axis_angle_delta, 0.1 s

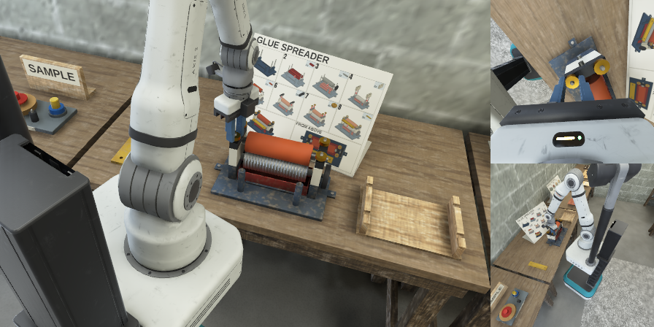R 401 85 159, 0 0 -100, 99 -11 0, 25. Base. Camera -274 -363 794, 63 39 -67, 56 -82 6

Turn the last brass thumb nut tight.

position: 0.0 0.0 0.0; rotation: 0.00 0.00 -1.00 30.0; gripper: 1.6
base: 0.0 0.0 0.0
